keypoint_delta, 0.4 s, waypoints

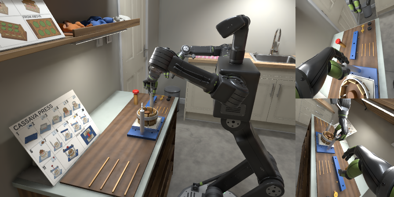R 158 457 1420, -22 96 -17, -75 -27 -60, 40, tips 15 19 124, 24 75 126, 6 75 126, -10 41 66, -21 39 59. L 30 508 1225, -2 100 -2, 32 -1 -95, 16, tips 15 -27 124, 24 -56 125, 5 -60 125, -10 -43 56, -22 -42 51. Base. Camera 699, 0 40 91, 100 0 0

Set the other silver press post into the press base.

R500500500503501502497499497t500500500i500500500r500500500l500500499 L498505500499500515508499486t501480494i498508497m500512494r500500500l500500500 B500500500
